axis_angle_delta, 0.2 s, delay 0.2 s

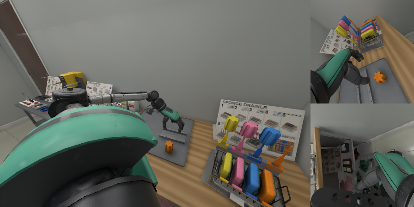R 73 -222 701, 55 83 -9, 57 -45 -69, 96, tips 15 -12 123, 21 106 124, 4 106 125, -13 107 122, -28 104 102. L 337 442 1002, 5 -4 -100, -72 69 -6, 65, tips 15 -7 125, 24 -87 125, 6 -87 125, -10 -40 66, -21 -39 60. Base. Head 63 28. Camera 60 81 1420, 38 79 -49, 89 -45 -4

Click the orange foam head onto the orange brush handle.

right position: 0.0 0.0 0.0; thumb: 0.0 0.0 0.0; index: 0.0 0.0 0.0; middle: 0.0 0.0 0.0; ring: 0.0 0.0 0.0; little: 0.0 0.0 0.0
left position: -1.1 1.0 -8.9; rotation: 0.02 0.09 -1.00 7.0; gripper: 6.5; thumb: 0.0 0.0 -0.1; index: 0.1 0.0 0.0; middle: 0.0 0.0 0.0; ring: 0.0 0.0 0.0; little: 0.0 0.0 0.0
base: 0.0 0.0 0.0
head: -0.1 0.0
